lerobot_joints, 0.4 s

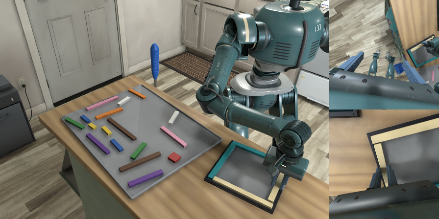R joints 64 33 -59 76 -112 100 78, 545 -222 894, -3 3 -100, -68 -74 0, 16. L joints 125 17 -105 71 -57 97 -128, 497 79 1182, 0 0 -100, 0 -100 0, 110. Torso joints 395. Base. Camera 1068 -653 1602, -80 12 -59, 14 99 0
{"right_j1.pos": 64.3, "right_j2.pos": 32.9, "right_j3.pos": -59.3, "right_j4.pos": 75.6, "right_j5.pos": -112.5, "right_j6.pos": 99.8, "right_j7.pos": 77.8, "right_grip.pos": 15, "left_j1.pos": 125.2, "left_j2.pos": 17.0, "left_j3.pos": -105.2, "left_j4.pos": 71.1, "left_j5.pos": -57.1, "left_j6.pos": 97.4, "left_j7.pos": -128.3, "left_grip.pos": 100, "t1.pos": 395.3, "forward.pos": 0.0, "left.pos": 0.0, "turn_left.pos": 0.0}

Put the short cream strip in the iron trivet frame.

{"right_j1.pos": 63.5, "right_j2.pos": 32.9, "right_j3.pos": -60.3, "right_j4.pos": 77.0, "right_j5.pos": -114.9, "right_j6.pos": 98.1, "right_j7.pos": 79.0, "right_grip.pos": 9, "left_j1.pos": 125.2, "left_j2.pos": 17.0, "left_j3.pos": -105.2, "left_j4.pos": 71.1, "left_j5.pos": -57.1, "left_j6.pos": 97.4, "left_j7.pos": -128.2, "left_grip.pos": 100, "t1.pos": 395.3, "forward.pos": 0.0, "left.pos": 0.0, "turn_left.pos": 0.0}
